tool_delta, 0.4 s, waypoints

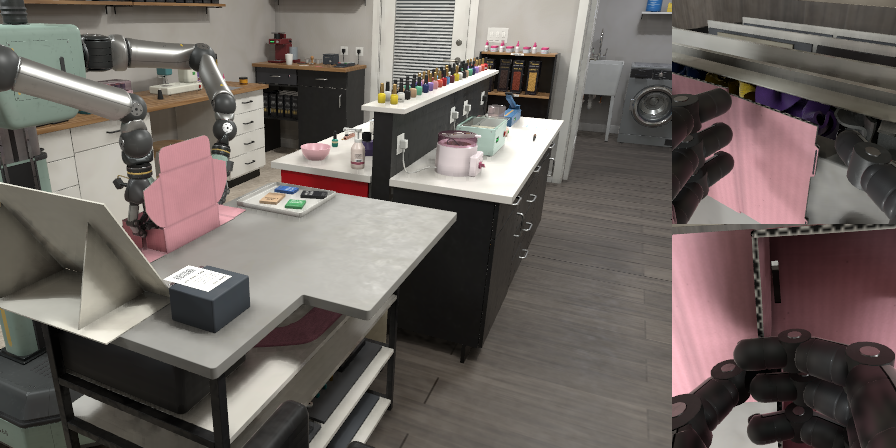R -481 539 1331, 0 100 -1, 42 0 91, 0, tips 0 -13 141, 23 -15 121, 0 -11 124, -23 -15 116. L -386 569 1666, -15 88 -45, 42 47 78, 66, tips 0 43 145, 23 -41 146, 0 -41 146, -23 -40 147. Base. Camera 588, 0 36 93, 100 -1 0

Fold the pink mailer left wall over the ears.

R502498512500501501500t500513494i500506507m500496499r500504508 L499480522500500500501t500500500i500500500m500500500r500500500 B500500500
